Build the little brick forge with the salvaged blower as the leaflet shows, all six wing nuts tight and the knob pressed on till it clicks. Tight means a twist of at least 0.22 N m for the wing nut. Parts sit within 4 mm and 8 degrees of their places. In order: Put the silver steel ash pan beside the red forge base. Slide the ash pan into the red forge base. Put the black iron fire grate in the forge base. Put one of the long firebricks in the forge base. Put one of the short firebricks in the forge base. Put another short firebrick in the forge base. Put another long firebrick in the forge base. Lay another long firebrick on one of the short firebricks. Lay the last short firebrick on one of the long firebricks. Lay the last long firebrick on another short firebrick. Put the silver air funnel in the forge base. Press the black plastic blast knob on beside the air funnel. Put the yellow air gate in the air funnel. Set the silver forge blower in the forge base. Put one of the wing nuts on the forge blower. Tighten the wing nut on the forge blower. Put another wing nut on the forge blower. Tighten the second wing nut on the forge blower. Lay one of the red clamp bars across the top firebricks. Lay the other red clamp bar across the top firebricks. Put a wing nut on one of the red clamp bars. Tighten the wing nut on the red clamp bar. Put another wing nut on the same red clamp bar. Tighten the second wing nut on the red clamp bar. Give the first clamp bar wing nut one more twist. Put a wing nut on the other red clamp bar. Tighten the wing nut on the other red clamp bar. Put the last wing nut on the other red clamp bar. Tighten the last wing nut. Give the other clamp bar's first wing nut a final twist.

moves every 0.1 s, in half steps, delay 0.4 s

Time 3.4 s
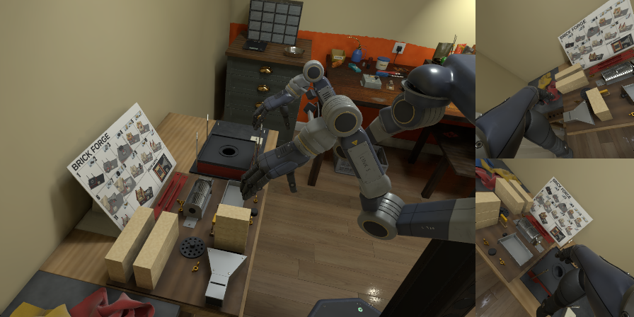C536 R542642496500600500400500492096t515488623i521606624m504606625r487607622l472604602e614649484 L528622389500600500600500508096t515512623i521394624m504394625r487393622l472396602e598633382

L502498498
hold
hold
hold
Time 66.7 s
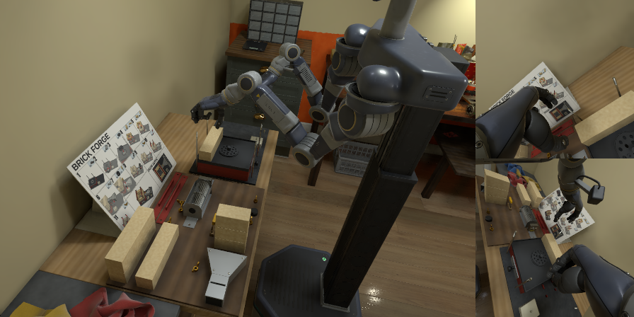C536 R534645539500600499411500455000t515553620i524548624m505539618r490543556l478542551e605651556 L483647504485599503596515478065t515493624i523413625m506413625r490460566l479461560e572644463

Ri494481489 L505502462
R501498490t504515491i497492496m500503501r500500502l501500501 L509506423500500498500
R495502460500492498500t501482504i501515502m501528507r500499504l501499503 L510508403500500496500
R487506431498486498500t501460506i503536502m501546507r500498508l501497506 L511508397500500496500
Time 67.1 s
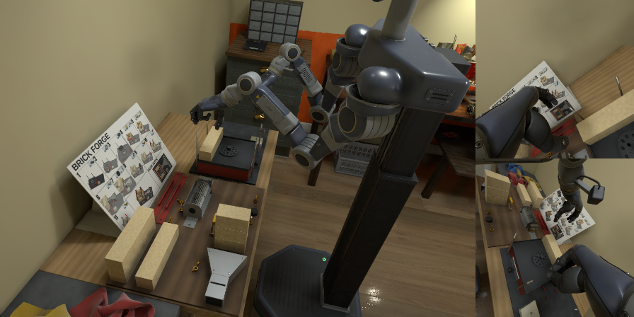C536 R534644538500600500411500454000t515553620i524548624m505539618r490543556l478542551e605651556 L483647502485599503596515478065t515493624i523413625m506413625r490460566l479461560e572644462

R482510413498482498500t500453506i501532501r500499505l500498505 L511508393500500496500
R481512403498480496500t498462502i499524499 L513508395500500496500
R481512399498478496500i498512499m500512500r500500502l500500502 L513510395498500496500e506518466
R483512397498478496500i499506499m500506500 L513510395498500496500
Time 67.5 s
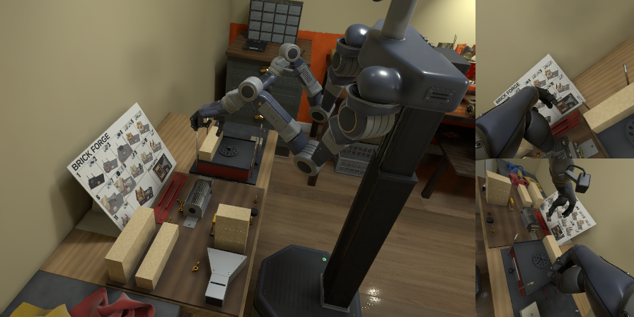C536 R534645535501600499412500452000t515553619i524552625m505542618r490542558l478541552e604651556 L484648490486599503597514478065t515493624i523413625m506413625r490460566l479461560e573649457

R481512397496480496500r500500502l501500502e444488500 L511508395500500496500
R481512399496480498500t500499500r500500502e442484498 L511508393500500496500
R481512399496480498500 L513510395498500496500
R481510399496480496500r500499501l500500501 L513510395498500496500
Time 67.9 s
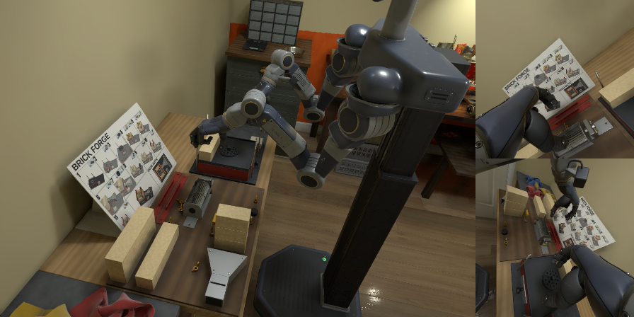C536 R529647515504600498420502440064t515507625i524586626m506586626r490541563l478539557e595651556 L487650466489599503597511478065t515493624i523413625m506413625r490460566l479461560e574654447

R481510399496478496500 L513508395500500496500
R481512399496478498500 L511508395500500496500
R479512401496480498500 L511510397498500496500e470496496
R479512401494480496500 L513510397498498496500e462492499
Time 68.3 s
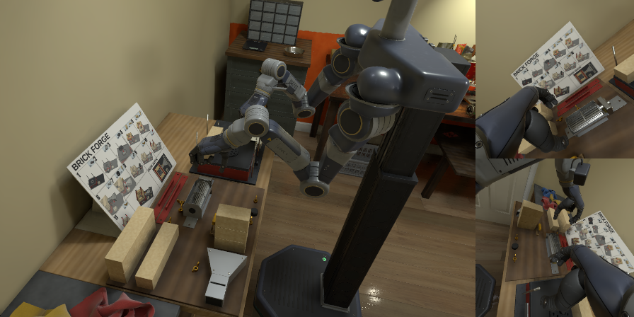C536 R525650492507600497431503428070t515504624i524589625m506589626r490541566l479539559e581647555 L489653443491600502597509478065t515493624i523413625m506413625r490460566l479461560e574657440

R481510401494480496500 L513508397
R481510401496480498500 L513508397500500496500
R479512399496480498500 L513510397
R479512399496480496500e450466437 L513510397498500496500
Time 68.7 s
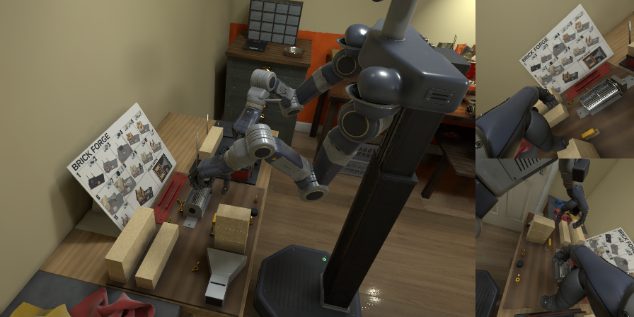C536 R521653470511599497444504417070t515504624i524589625m506590626r490540566l479539560e566643548 L492655420494600501597506478065t515493624i523413625m506413625r490460566l479461560e569657437

R479512401496480496500e453462433 L513508397498500496500
R479510403494480498500 L512508403498500496500
R480510405494480498500 L511506419
R482510409496480496500 L510504439498500498500
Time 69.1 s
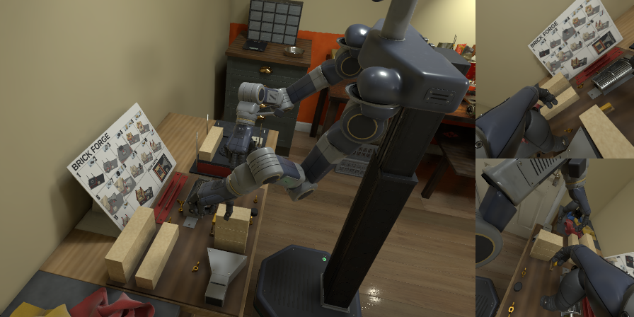C536 R517656448515599496458503409070t515504624i524589625m506590626r490540566l479539560e553637535 L494657397497600501597504478065t515493624i523413625m506413625r490460566l479461560e558654433

R485508423496484498500 L508502469
R488504443496488500500 L503498492
R492500472496494500500
hold
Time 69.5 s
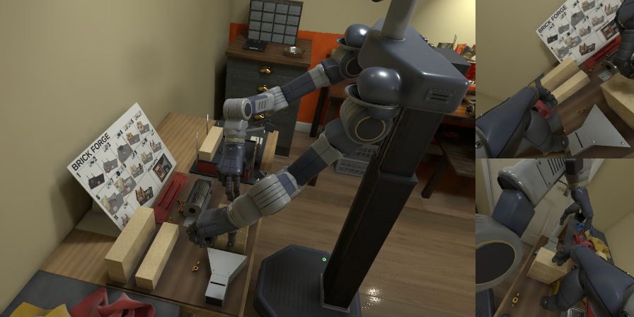C536 R512659425519598497473502404070t515504624i524589625m506590626r490540566l479539560e544628518 L497659376499600501597501478065t515493624i523413625m506413625r490460566l479461560e546650424

hold
hold
hold
hold
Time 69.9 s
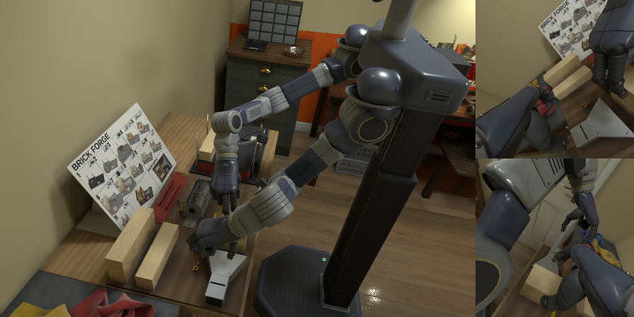C536 R510660412521598497483501401070t515504624i524589625m506590626r490540566l479539560e542622505 L497659371500600500597500478065t515493624i523413625m506413625r490460566l479461560e544649421

L502498504
hold
hold
hold
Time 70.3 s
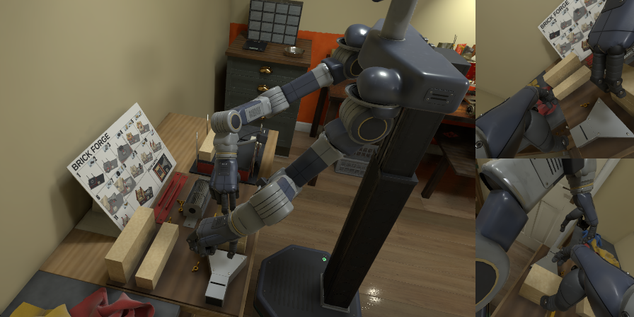C536 R509660412520598496482500402070t515504624i524589625m506590626r490540566l479539560e542622505 L497659372500600500597500478065t515493624i523413625m506413625r490460566l479461560e544649422

hold
R504524502
R504546504
R504546504
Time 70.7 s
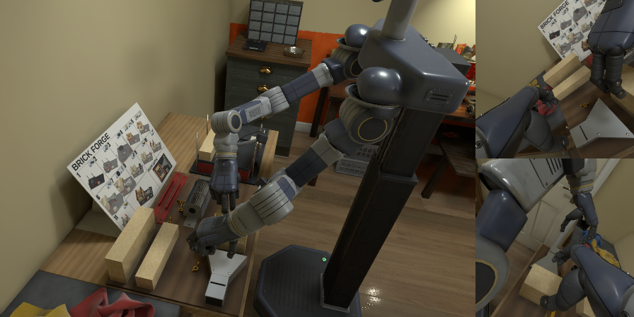C536 R509660412520598496482500402070t515504624i524589625m506590626r490540566l479539560e542622505 L497659372500600500597500478065t515493624i523413625m506413625r490460566l479461560e544649422

R502534504
R502518504
R502504502500500500500
hold
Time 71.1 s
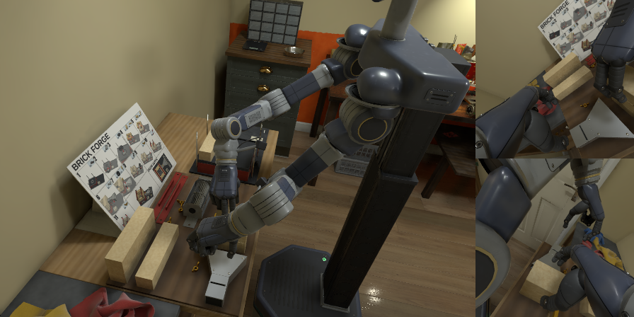C536 R510667412521598496482500402070t515504624i524589625m506590626r490540566l479539560e543624505 L497659372500600500597500478065t515493624i523413625m506413625r490460566l479461560e544649422

hold
hold
hold
hold
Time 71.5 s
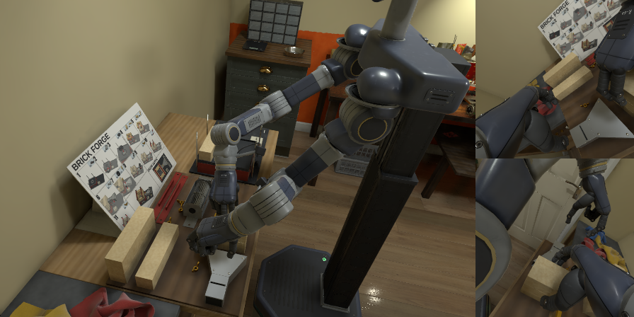C536 R510671413521598497483500402070t515504624i524589625m506590626r490540566l479539560e544626505 L497659372500600500597500478065t515493624i523413625m506413625r490460566l479461560e544649422

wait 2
Rt500506500i500495500m500495500
hold
Rt500506500i500495500m500495500
Rt500505500i500495500m500495500
Rt500505500i500495500m500495500
Rt500504500i500495500m500495500
Rt500504500i500495500m500495500
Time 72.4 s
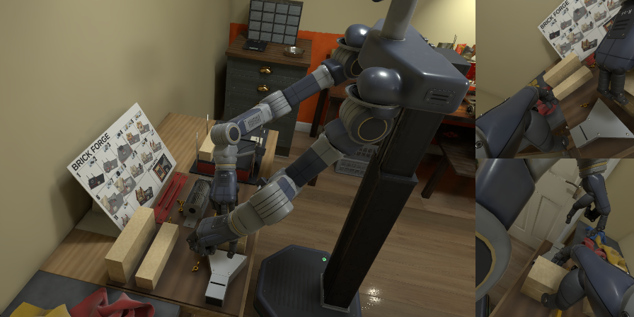C536 R510670413521598497483500402061t515509624i524585625m506585626r490540566l479539560e544626504 L497659372500600500597500478065t515493624i523413625m506413625r490460566l479461560e544649422

Rt500504500i500495500m500494500
Ri500495500m500494500
Rt500507500m500496499
Rt502526495i498488498m500489496r500500498l500500498
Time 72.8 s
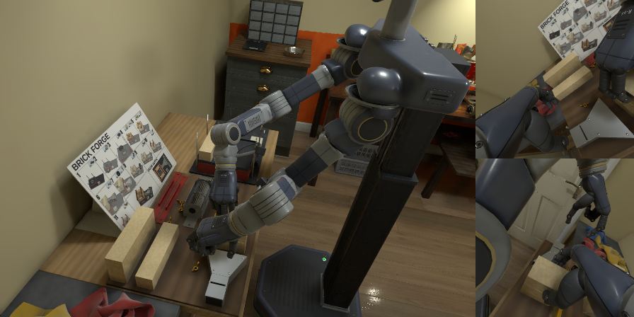C536 R510670413521598497483500402050t515514624i524579625m506580626r490540566l479539560e544626504 L497659372500600500597500478065t515493624i523413625m506413625r490460566l479461560e544649422

R502498504t504542486i498480495m500481493r500500497l501500497
Rt505547482i497477493m499478491
Rt505547481i497474493m499475491r500500497l501501497
Rr500500497
Ri498474493l500500498
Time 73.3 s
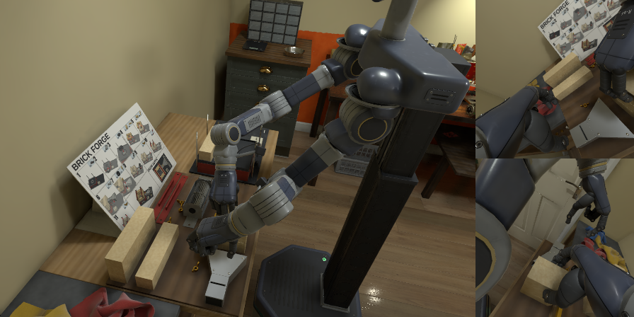C536 R510670412521598497483500402045t515516625i524576626m506576626r490540566l479539559e544626504 L497659372500600500597500478065t515493624i523413625m506413625r490460566l479461560e544649422

Rr500500497l500500498
R503488512 L505498516e503500512
R502472532r500501497l500501498e490496529 L511498539
R500468558 L516498561
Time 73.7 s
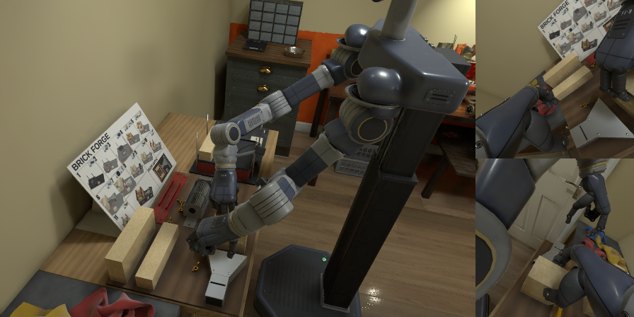C536 R510670413521598497483500402043t515518624i523576625m506576625r490540562l479540555e544626505 L497659372500600500597500478065t515493624i523413625m506413625r490460566l479461560e544649422

R496478586 L519498573
R497490602r499501498l500501498 L519498569
R495496605500502500500 L516498555
R495498603 L510498535
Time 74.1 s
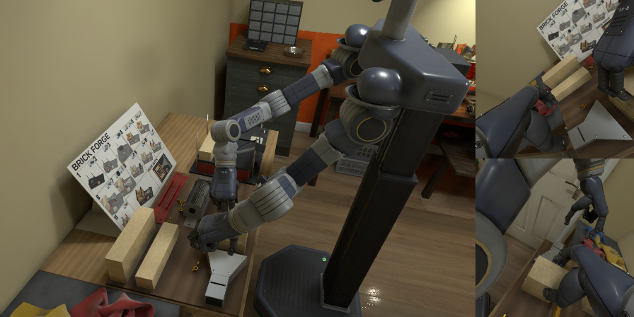C536 R509668416521598497483500402043t515518624i524576625m506576625r491540559l479540553e544626508 L498660376500600500597500478065t515493624i523413625m506413625r490460566l479461560e546650425

R495496603t504546481r500502499e522516567 L505500514
R495496603e522510565
R495496605
R495496605500502498500
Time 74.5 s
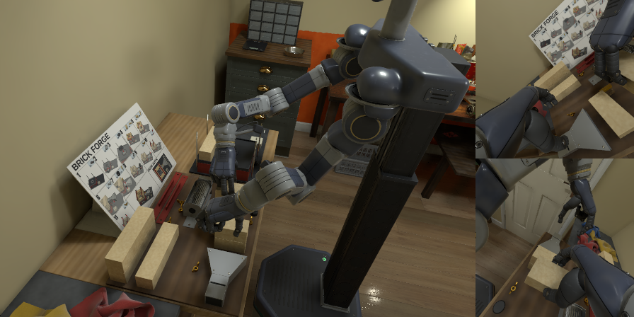C536 R508665436520598496482500402043t515518624i524576625m506576625r490541556l478541551e546632524 L501659390500600499597500478065t515493624i523413625m506413625r490460566l479461560e558655430

R495496605
R495496605
R495496605502500500500
R495498603e523496545
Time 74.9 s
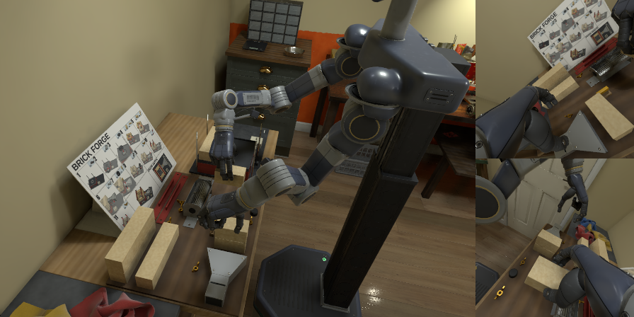C536 R506665459520598496481500402043t515518624i524576625m506576625r490543556l478541551e552635538 L501659391500600500598500478065t515493624i523413625m506413625r490460566l479461560e560655431

R495496601500502500500e521492543
R496496590
R497498572
R497498548
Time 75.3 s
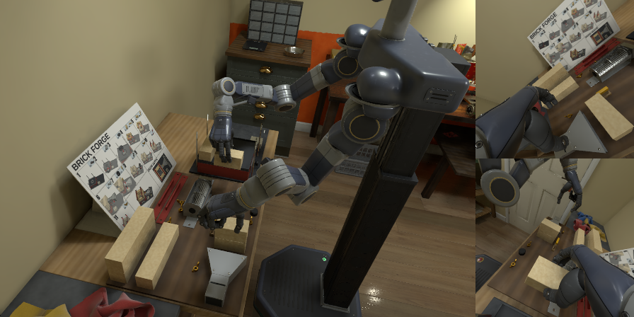C536 R505665482520598496480500402043t515518624i524576625m506576625r490543556l478541551e560638548 L501659392500600500597500478065t515493624i523413625m506413625r490460566l479461560e560655431

R499496520
hold
R502498498502500500500
hold
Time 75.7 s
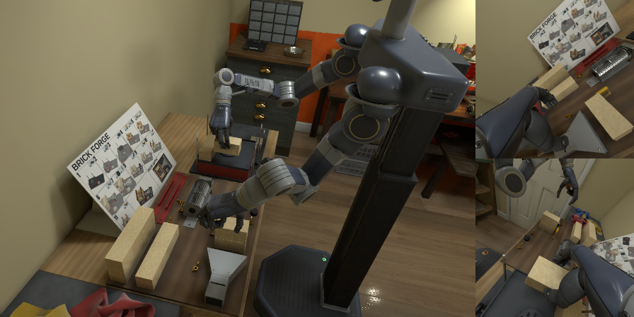C536 R503665502520598495479499402043t515518624i524576625m506576625r490543556l478541551e564637555 L501659392500600500597500478065t515493624i523413625m506413625r490460566l479461560e560655431

R504498498502500500500
R504500496504500498500
R504516496504500498500
R502540498
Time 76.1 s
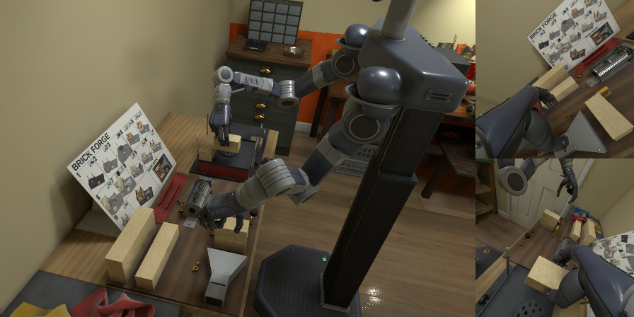C536 R503664504520598496479500402043t515518624i524576625m506576625r490543556l478541551e564636556 L501659392500600500597500478065t515493624i523413625m506413625r490460566l479461560e560655431

R502556500
R502560502
R502548500
R504530500
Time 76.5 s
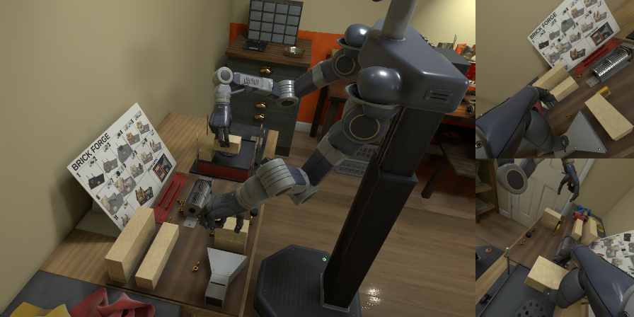C536 R503666504522598498479503402043t515518624i524576625m506576625r490543556l478541551e564637556 L501659392500600500597500478065t515493624i523413625m506413625r490460566l479461560e560655431

R498514500
R492504499
R490500499
R496502498
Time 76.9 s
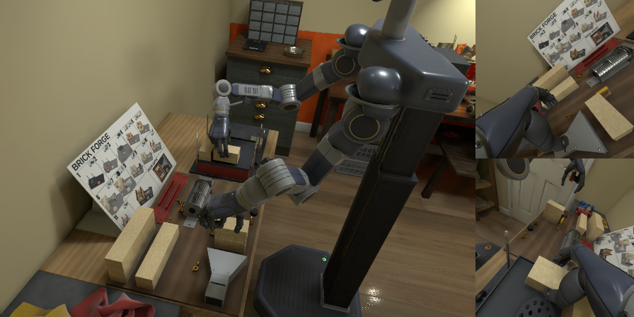C536 R503678504522598498479502402043t515518624i524576625m506576625r490543556l478541551e567640553 L501659392500600500597500478065t515493624i523413625m506413625r490460566l479461560e560655431

R500502500
hold
hold
hold
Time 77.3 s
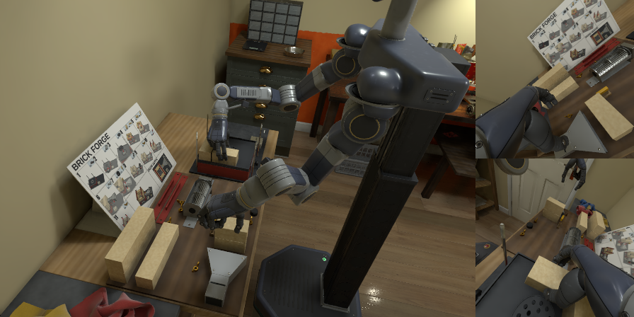C536 R502681504522598498479502402043t515518624i524576625m506576625r490543556l478541551e566640553 L501659392500600500597500478065t515493624i523413625m506413625r490460566l479461560e560655431

R502502500t503537488i498481495m500481494
Rt501513498i500493499m500493499
Rt500499500i500501500m500501500
Rt500498500i500502500m500502500
Rt500498500i500504500m500503500
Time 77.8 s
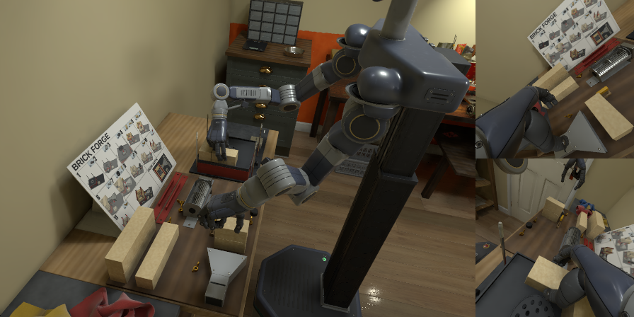C536 R501681504522598498479502402043t515518624i524576625m506576625r490543556l478541551e565640552 L502659392500600500597500478065t515493624i523413625m506413625r490460566l479461560e560655431

Rt500497500i500504500m500504500
Rt500488499i500511500m500511500r500498504l500500503
Rt500491500i500508500m500509500l500499503
Rt500495500i500504500m500504500r500498507l501498506
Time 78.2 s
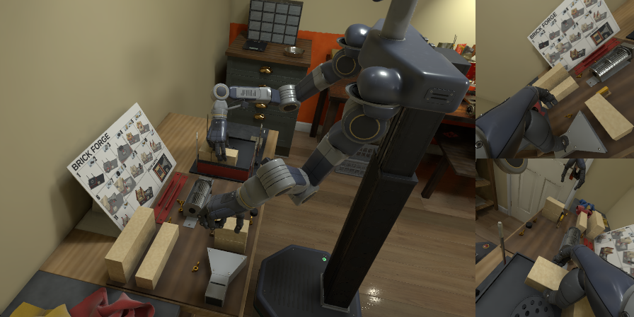C536 R501681504522598498479502402047t515515625i524577625m506577625r490543556l478541551e565640552 L502659392500600500597500478065t515493624i523413625m506413625r490460566l479461560e560655431

Rt500501500r500500504l500499503
Rr500500502
Rr500500502l500500502
hold
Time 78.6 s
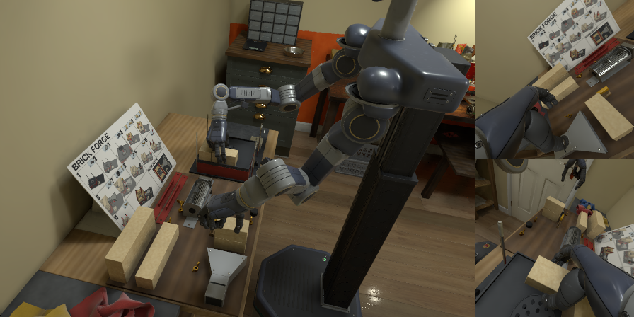C536 R501682504522598498479502402066t514506624i524586626m506587626r490541559l478541553e565640552 L501659392500600500597500478065t515493624i523413625m506413625r490460566l479461560e560655431

Rr500500502
Rr500500502l500500502
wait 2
Rr500499501l501499501
R502500498
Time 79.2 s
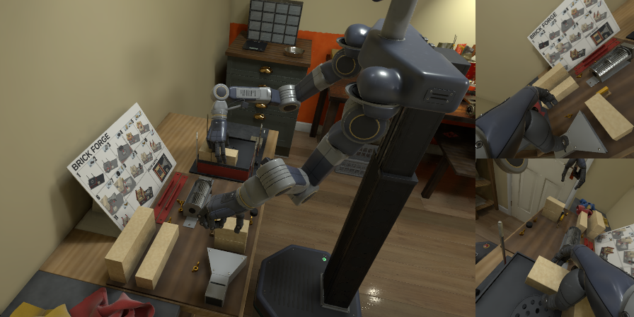C536 R501682504522598498479502402064t514507624i524586626m506586626r490541565l478540558e565640552 L501659392500600500597500478065t515493624i523413625m506413625r490460566l479461560e560655431

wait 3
Rt501497500i500503500m500503500
R502492500 L504498498
R502464498e491488511
R503436490t500499500e485480513
R507438457
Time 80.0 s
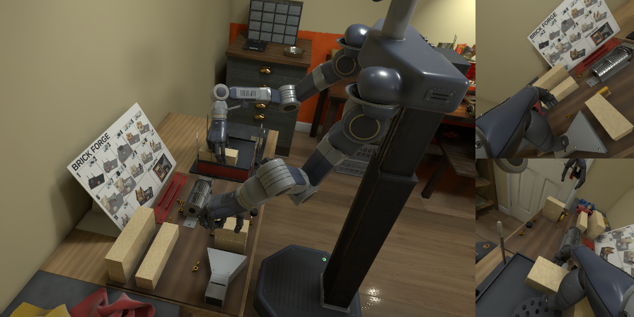C536 R501682503522598498479502402064t514507624i524586626m506586626r490540566l479539560e565640552 L501659392500600500597500478065t515493624i523413625m506413625r490460566l479461560e560655431

R509456421500498500500
R511482399
R511498391
R513506389 L502500500
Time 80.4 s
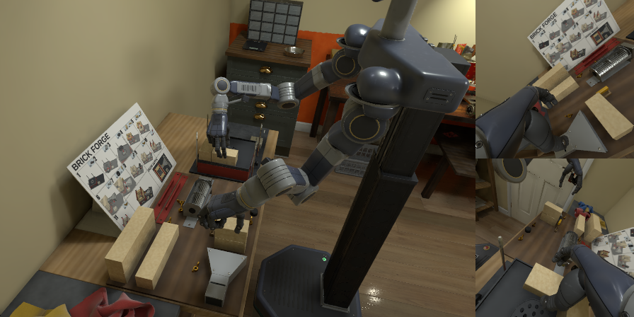C536 R501673502521598498479503402070t515504624i524589626m506589626r490540566l479539560e564638554 L502659391500600500597500478065t515493624i523413625m506413625r490460566l479461560e559655431

R513508391498498502500e473496456
R513508391e471492454
R511506391e470490448
R511506391
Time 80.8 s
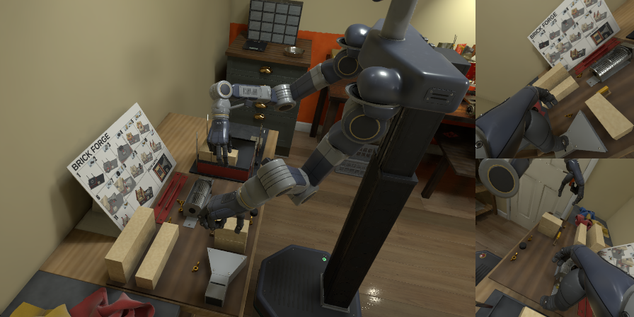C536 R503669479522598498480503402070t515504624i524589626m506589626r490540566l479539560e558637547 L502659391500600500597500478065t515493624i523413625m506413625r490460566l479461560e560655431

R511506391
R511504391498498502500
R513504393
R513506393
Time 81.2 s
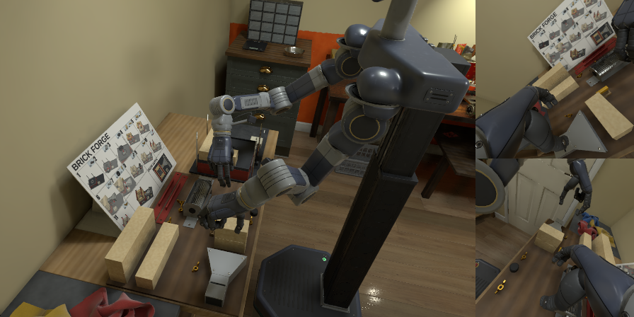C536 R506671455521598498481502402070t515504624i524589626m506589626r490540566l479539560e552636536 L502659391500600500597500478065t515493624i523413625m506413625r490460566l479461560e560656431

R511506397498500502500
R508504413e489472433
R506502433e492474446
R504500466498500502500
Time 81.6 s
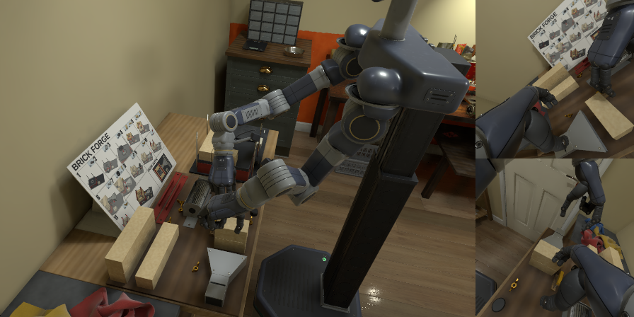C536 R508673430521598498482502402070t515504624i524589626m506589626r490540566l479539560e547632520 L502659391500600500597500478065t515493624i523413625m506413625r490460566l479461560e560656431

hold
hold
R502498504498500500500
hold
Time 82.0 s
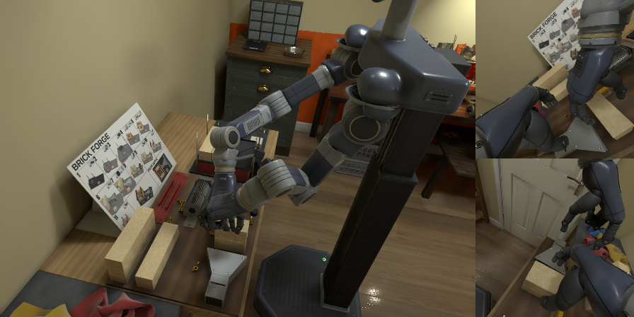C536 R510674412521598498483502402070t515504624i524589626m506589626r490540566l479539560e544626505 L502659391500600500597500478065t515493624i523413625m506413625r490460566l479461560e560656431

R502502500
R502520502
R502538504498500500500
R502540504
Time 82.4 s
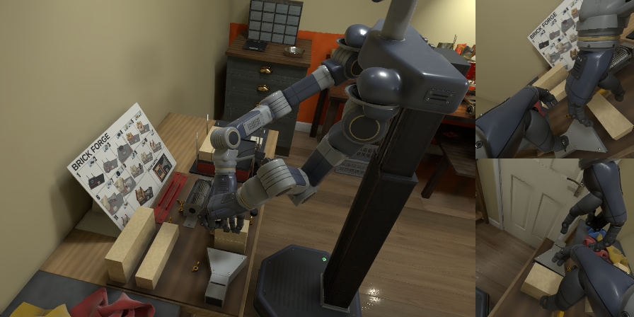C536 R510674412521598497483501402070t515504624i524589626m506589626r490540566l479539560e544626504 L502659391500600500597500478065t515493624i523413625m506413625r490460566l479461560e559656431

R502530502
R502516502
hold
hold
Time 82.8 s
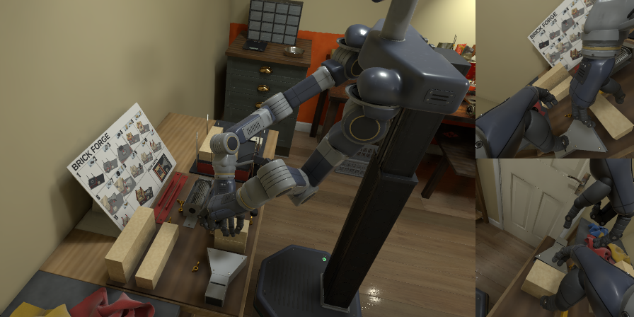C536 R510680412521598497483500402070t515504624i524589626m506589626r490540566l479539560e545628503 L502659391500600500597500478065t515493624i523413625m506413625r490460566l479461560e559656431

hold
hold
hold
R504498504
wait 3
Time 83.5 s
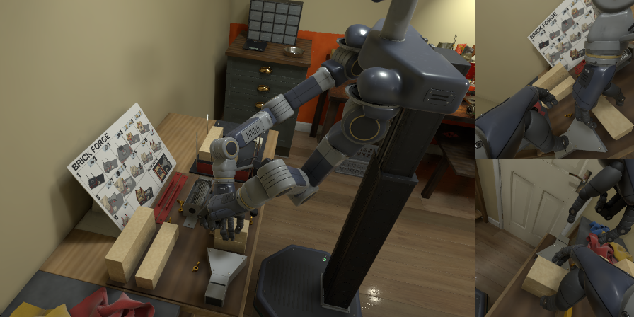C536 R509683412521598496483500402070t515504624i524589626m506589626r490540566l479539560e546629503 L502659391500600500597500478065t515493624i523413625m506413625r490460566l479461560e559656431

Rt500506500i500496500m500495500
hold
Ri500496500m500495500
Rt500505500i500495500m500495500
Rt500505500i500495500m500495500
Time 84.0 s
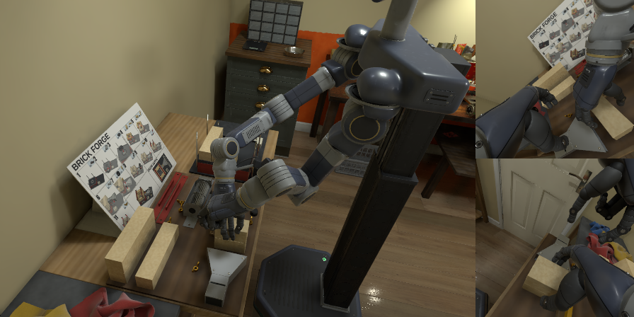C536 R510683413521598496483500402070t515504624i524589626m506589626r490540566l479539560e547629503 L502659391500600500597500478065t515493624i523413625m506413625r490460566l479461560e559656431

Ri500495500m500495500
Rt500504500i500495500m500495500
Rt500504500i500495500m500494500
Rt500504500i500495500m500499500
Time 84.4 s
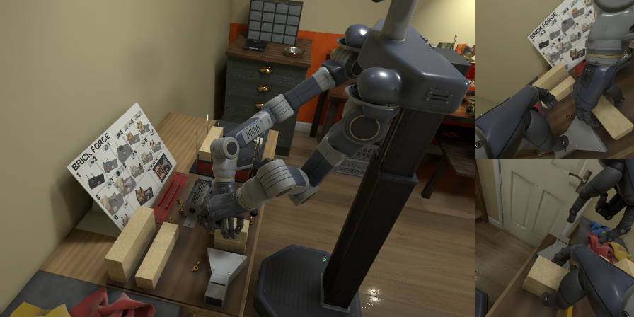C536 R510683413521598496483500402056t515511624i524583626m506582626r490540566l479539560e547629503 L502659391500600500597500478065t515493624i523413625m506413625r490460566l479461560e559656431

Rt500499500i500498500
Rt501517497i499492498m500491497r500500498l500501498
Rt503535490i498484496m499482494r500500497l500500497
Rt504547482i498477494m499476491r500500497l501500497
